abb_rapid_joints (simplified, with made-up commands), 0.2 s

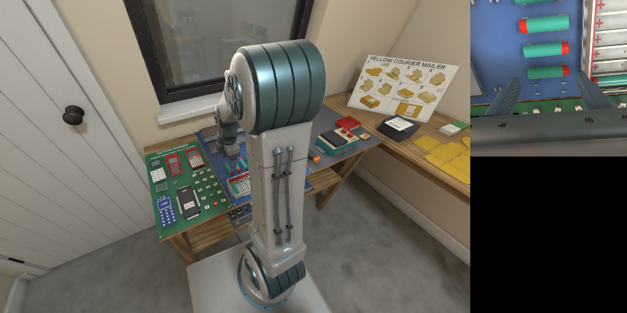R joints -4 12 -10 122 2 47 79, 451 -30 53, -1 0 -100, -100 -7 1, 76. Torso joints 357. Base. Camera -2 121 586, 64 -25 -72, -37 -93 0
MoveAbsJ [-4.4,11.7,-9.7,121.7,2.4,47.3,79.1], v10, fine, tool0;
g_MoveTo 75.8;
Set_torso [356.7];
Set_base [0.0,0.0,0.0];

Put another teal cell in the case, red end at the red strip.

MoveAbsJ [-4.4,11.6,-9.7,121.9,2.4,46.8,79.0], v10, fine, tool0;
Set_base [-0.2,0.0,0.0];
